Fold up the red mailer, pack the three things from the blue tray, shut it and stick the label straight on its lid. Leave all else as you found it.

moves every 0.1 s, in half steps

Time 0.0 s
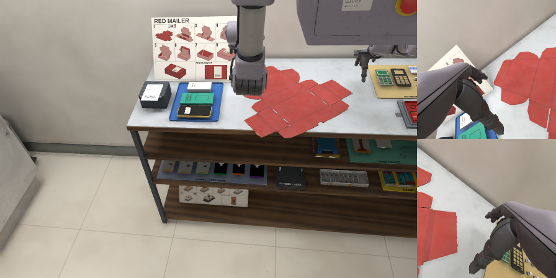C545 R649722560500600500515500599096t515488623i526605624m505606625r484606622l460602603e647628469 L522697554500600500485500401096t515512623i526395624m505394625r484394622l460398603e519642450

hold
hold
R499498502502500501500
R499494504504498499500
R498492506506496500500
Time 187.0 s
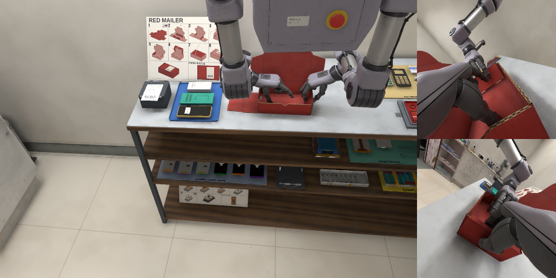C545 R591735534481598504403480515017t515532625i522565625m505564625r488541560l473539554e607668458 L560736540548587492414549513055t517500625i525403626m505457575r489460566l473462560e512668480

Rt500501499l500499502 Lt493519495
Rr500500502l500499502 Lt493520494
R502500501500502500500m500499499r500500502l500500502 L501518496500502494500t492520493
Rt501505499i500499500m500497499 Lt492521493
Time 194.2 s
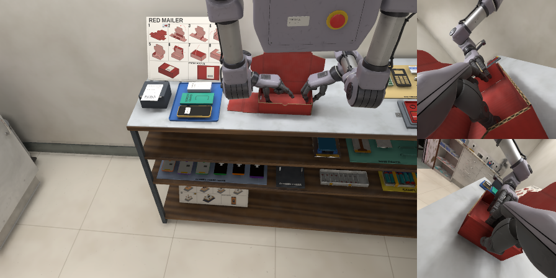C545 R591735534480598504404479516009t514536623i522560624m505560624r488542557l473539552e608668458 L561736540549587492414549513057t515502623i525403626m505457575r489460566l473462560e512668480

R500496500503500513500t506533482i499486494m500484491r500501499l500501499
R500496500502500515500
R500498500502500515500
R500496500503500513500
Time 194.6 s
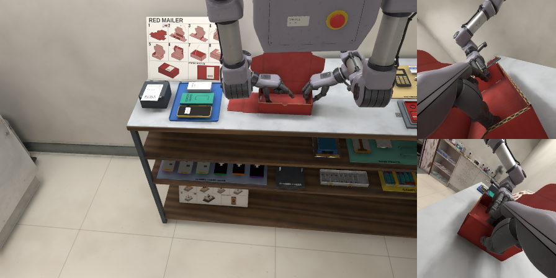C545 R591735534471596505406471516008t514538622i522561624m505561624r488543556l472540551e613668458 L561736540549587492414549513057t515502623i525403626m505457575r489460566l473462560e512668480

R500496500503500513500t506531484i499485494m500482490
R500496500504500516500
R500496500504500516500
R500494500503500513500
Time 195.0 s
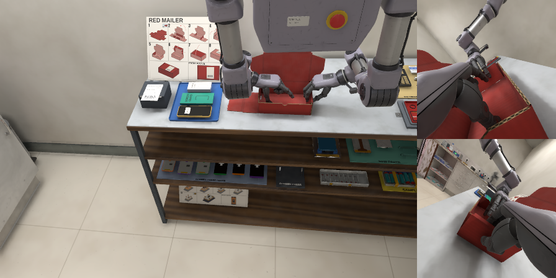C545 R591735534463593507409463515008t514538622i522562624m505561625r488543556l472540551e618668458 L561736540549587492414549513057t515502623i525403626m505457575r489460566l473462560e512668480

R498494501502500509500
R498494501501500504500
R494496500498500491500t506529485i499483493m500481488
R491498502496500476500
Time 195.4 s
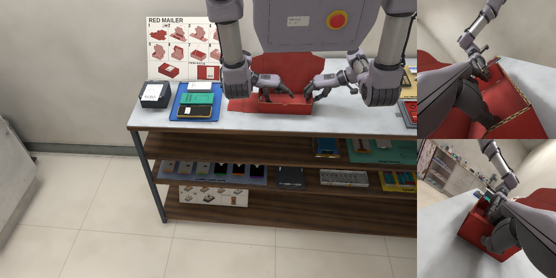C545 R591735534463593506408463515008t514538622i522562624m505561625r488543556l472540551e618668458 L561736540549587492414549513057t515502623i525403626m505457575r489460566l473462560e512668480

R489498501495502472500
R491500502495502474500
R492506498498500485500
R493512496500500494500
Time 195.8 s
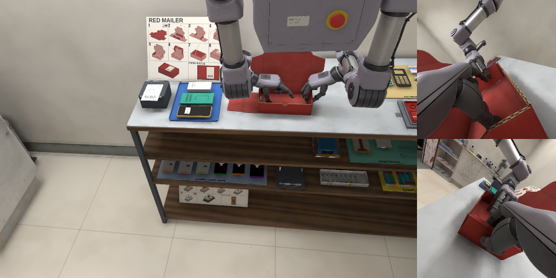C545 R591736534480598504403480517008t514537622i522560624m505560623r488543556l472540551e608668458 L561736540549587492414549513057t516501623i525403626m505457575r489460566l473462560e512668480

R493514494
hold
Rt506531485i499486495m500483491
Rt506533483i499487495m500486493
hold
hold
hold
hold
hold
Lt493513497
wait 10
Lt492512497
hold
hold
hold
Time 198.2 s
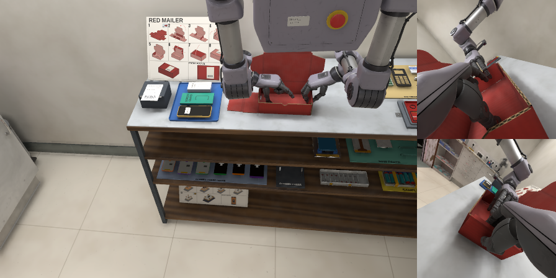C545 R591736534481598504403480517007t513538622i522560623m505560623r488543556l472540551e607668457 L561736540548587492414549513057t515502623i525403626m505457575r489460566l473462560e512668480

hold
hold
hold
hold
hold
hold
hold
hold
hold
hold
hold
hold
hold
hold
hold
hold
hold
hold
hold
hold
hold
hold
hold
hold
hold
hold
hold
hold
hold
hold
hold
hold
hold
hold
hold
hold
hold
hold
Lt493513497
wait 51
R492502498499500498500t503518493i499493498m500492497
R491492502498500493500t500499500i500499500m500499500
R489494503497500489500i500501500m500500499
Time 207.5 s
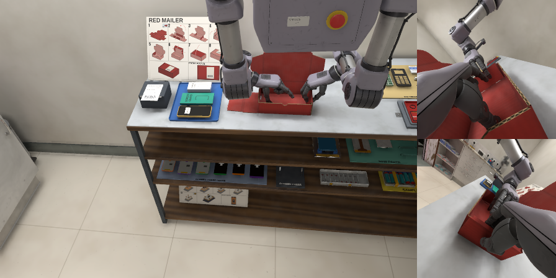C545 R590735534484599503403484517012t513533623i522560624m505560624r488543556l472540551e605668457 L561736540548587492414549513057t515501623i525403626m505457575r489460566l473462560e512668480

R489496503497500487500t500501499m500501499
Ri500501500
R496498501t500504499i500501500m500501500
Rt500502498i500505500m500505500
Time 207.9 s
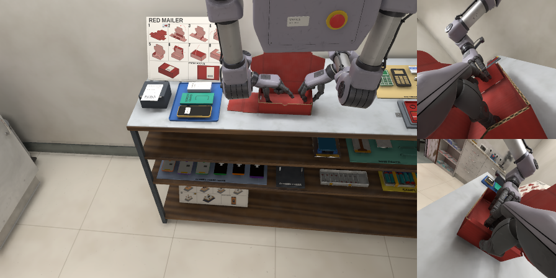C545 R589735534489599502402489517018t513530624i522563624m505563624r488543556l472540551e601667458 L561736540549587492414549513057t515501623i525403626m505457575r489460566l473462560e512668480

Rt501497500i501509501m500507501r500498505l500499504
Rt503506499i500502501m500501501r500497510l501498508
Rt504522494i499489498m500489497r500498507l500498505 Lt494514497
Rt505537486i498480495m500481493r500501500l500500501
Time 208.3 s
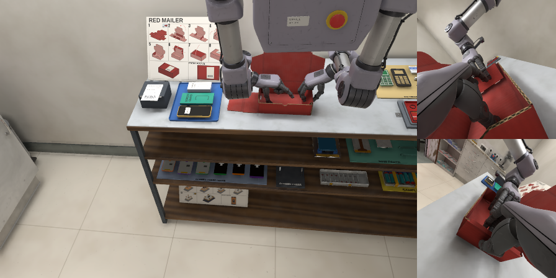C545 R590735534489599502402489517018t514531623i522564624m505564624r489540564l473538557e601667458 L561736540549587492414549513057t515501624i525403626m505457575r489460566l473462560e512668480

Rt505540481i498481493m500480491r500500497l500500498
Ri499484494r500500497l500500498 Lt494513496
R496500501r500500497l500500498
Rl500500498 Lt495513496
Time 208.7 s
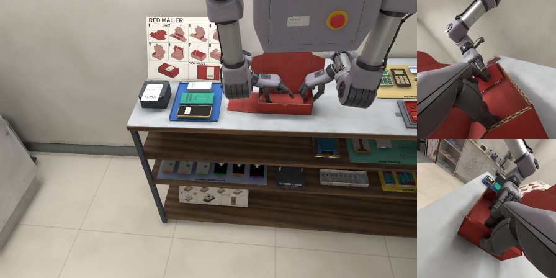C545 R590735534489599502402489517014t513533623i522562624m505562624r489541559l473538555e601667458 L561736540548587492414549513057t515502623i525403626m505457575r489460566l473462560e512668480

Rr500501497l500501498
Rl500501498
hold
Rr500501499l500501498
hold
R498500501500500506500
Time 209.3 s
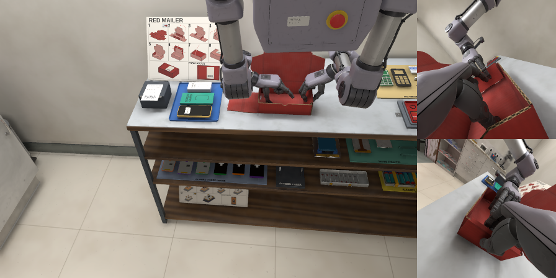C545 R590735534489599502402489517014t513533623i522562624m505562624r488542557l472540552e601667458 L561736540549587492414549513057t515502623i525403626m505457575r489460566l473462560e512668480

R500500500501500511500
R500498500502498515500
R502498501502498515500
R502498501502500515500
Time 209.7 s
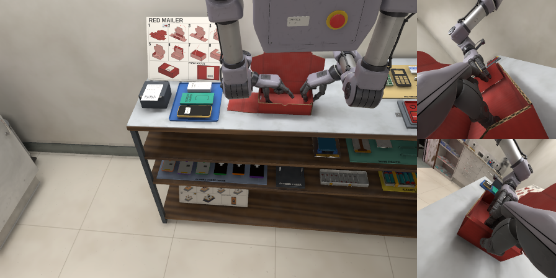C545 R590735534481598503403481516013t513534623i522563625m505562624r488542556l472540551e606668458 L561736540549587492414549513057t515502623i525403626m505457575r489460566l473462560e512668480

R502498499504500516500t505535483m500482491r500501499
R502498499504500516500
R504498499503500513500
R504498501502500515500
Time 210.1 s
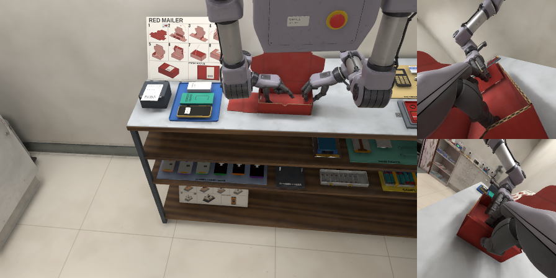C545 R591735534472596505406471516013t513535623i522563625m505563625r488543556l472540551e612668457 L561736540549587492414549513057t515502623i525403626m505457575r489460566l473462560e512668481

R504498501502500515500t505533484i499482493m500480489
R504496499502500515500 Lt496513498
R502496499505500514500
R504496499504500516500 Lt496514497
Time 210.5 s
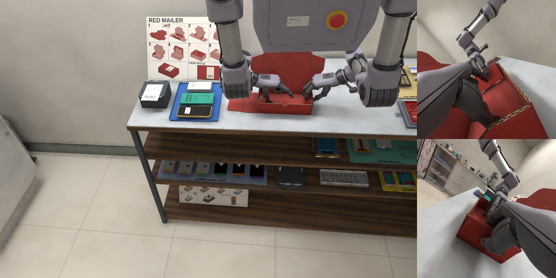C545 R591734534463593507409462516013t513536622i522563625m505563625r488543556l472540551e618668458 L560736540549587492414549513056t516501623i525403626m505457575r489460566l473462560e512668481

R504496499502500515500
hold
hold
hold
hold
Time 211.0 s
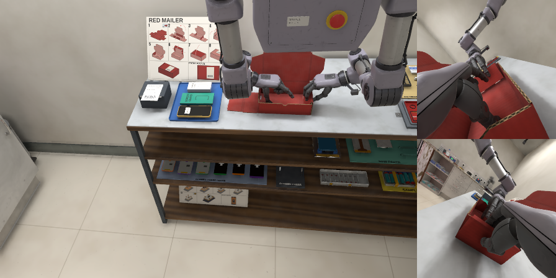C545 R591734534457590508411457516013t513536622i522563625m505563625r488543556l472540551e620668458 L560736540549587492414549513056t516501623i525403626m505457575r489460566l473462560e512668481

hold
Rt506531485m500479488
hold
hold
hold
hold
hold
hold
Lt495513497
hold
hold
Rm500479487
hold
Lt495514497
hold
hold
hold
hold
hold
hold
Rt506531486m500478486
hold
hold
hold
hold
hold
hold
hold
hold
hold
hold
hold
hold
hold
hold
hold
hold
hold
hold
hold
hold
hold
Rt506531486i499483493m500477485
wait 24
Rt506530486m500477484
hold
hold
hold
hold
R502498501501500502500
hold
hold
hold
hold
hold
hold
hold
hold
hold
hold
hold
hold
hold
hold
hold
R502498501500500500500
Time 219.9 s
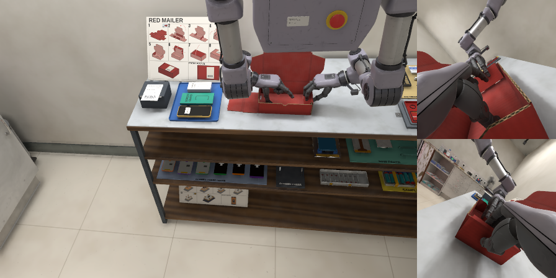C545 R591734534457590508411457515013t513535623i522563625m505563624r488543556l472540551e620668458 L560736540549587492414549513056t515501623i525403626m505457575r489460566l473462560e512668481

R500498500498500493500
R498500499498500485500
R496502501497500479500
R496502501495500478500
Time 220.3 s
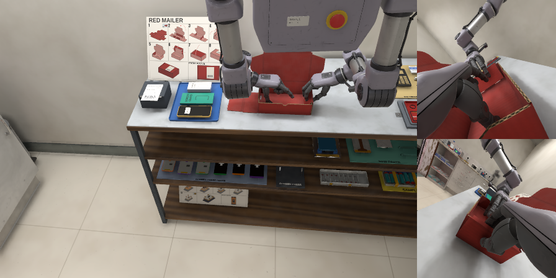C545 R591734534469595506406468516012t513535623i522562624m505562623r488543556l472540551e615668458 L560736540549587492414549513057t515501623i525403626m505457575r489460566l473462560e512668481

R496506501495502478500
R496508501497500481500i499485494m500479486
R496510499496500482500
R498510499498500485500i499487496m500480488
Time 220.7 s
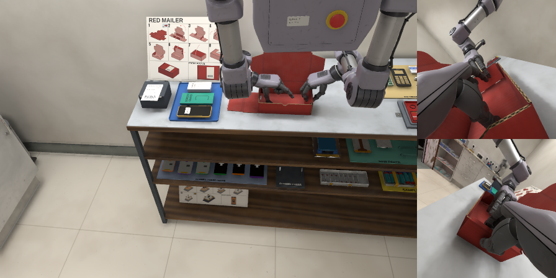C545 R590735534482598504403481516012t513534623i522560623m505560621r488543556l472540551e607668458 L561736540549587492414549513057t516501623i525403626m505457575r489460566l473462560e512668481

R498512499499500489500
R500514500498500493500
Rt507537481i499486495m500487496
Lt496514497
hold
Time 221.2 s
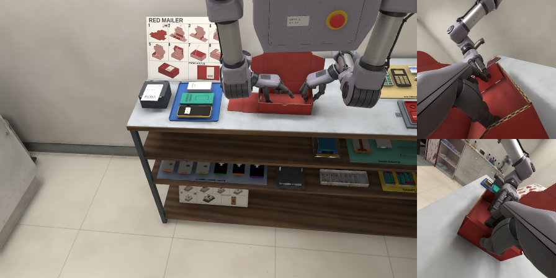C545 R590735534485599503403485516012t513534623i522561624m505561622r488543556l472540551e604668458 L561736540549587492414549513057t516501623i525403626m505457575r489460566l473462560e512668481

hold
hold
hold
hold
hold
hold
hold
hold
hold
hold
hold
hold
hold
Lt495513497
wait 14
Rt506535483i499486495
R496512499t503518494i499493498m500493498
R494512500t500500499i500500501m500499500
R492514500t500500499i500501500m500501500
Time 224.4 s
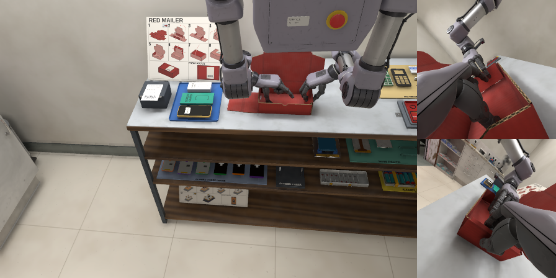C545 R590735534485599503403485516014t513532624i522561624m505561622r488543556l472540551e604668458 L561736540549587492414549513057t516502623i525403626m505457575r489460566l473462560e512668481

R492514500t500501500
Rt500502500i500501499m500501500
R496506499t500502500i500501500m500501500
R496506499t501503499m500501500
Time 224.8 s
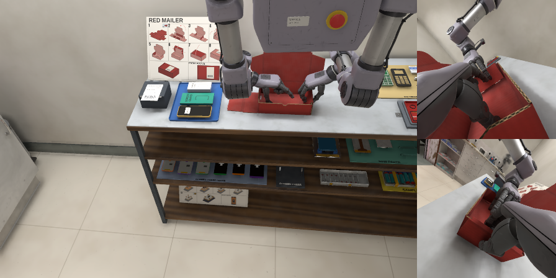C545 R589736535486599503402486517020t513528624i522563624m505563623r488543556l472540551e603668459 L561736540549587492414549513057t516501623i525403626m505457575r489460566l473462560e512668481

R496506499t501504499m500501500
Rt501505499
Rt502503500i500503501m500504503r501497510l501498508
Rt502507499i500501501m500501502l501498507
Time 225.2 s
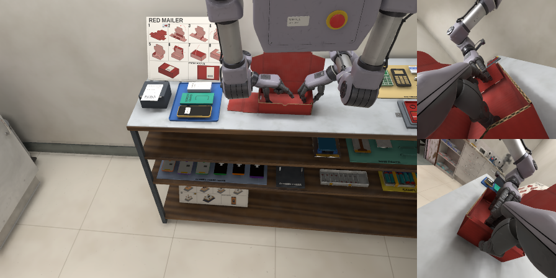C545 R589736535486599503402486517022t513528624i522565624m505565623r488542558l473539553e603667459 L561736540549587492414549513057t516502623i525403626m505457575r489460566l473462560e512668481

Rt503513497i500497499m500497500r500499504l500499503
Rt502514496i499493498m500495498r500501498l500500498
Rt502510498i500495499m500497499
Rt501507498i500499500m500500499r500501497l500500498
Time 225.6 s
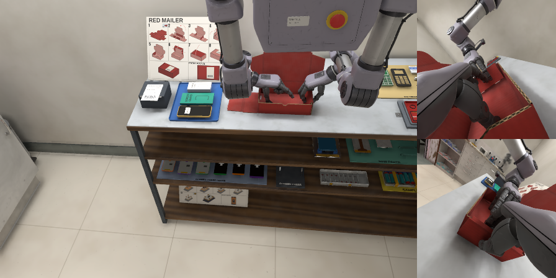C545 R589736535486599503402486517019t514529624i522563624m505564624r488541560l473538555e603667459 L561736540549587492414549513057t516502623i525403626m505457575r489460566l473462560e512668481

Rt501506499i500501500m500501500l500500498
Rt501504499i500501500m500502500l500501498
Rt501503500m500501501
Rt501505499i500498500l500501499
